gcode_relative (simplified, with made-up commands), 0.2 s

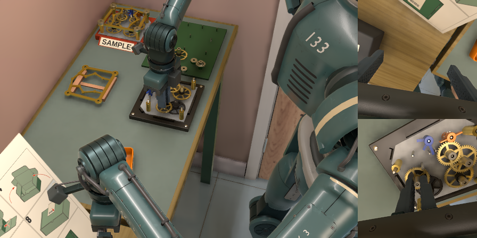R 382 -224 48, -2 0 -100, -45 -89 1, 11. L 456 205 137, 0 0 -100, 0 -100 0, 110. Base. Camera 331 665 940, 1 -68 -73, -100 -3 1

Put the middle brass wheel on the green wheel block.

T1 G91 G1 X-0.1 Y0.6 Z0.0 A0.0 B0.0 C0.0 S0.0
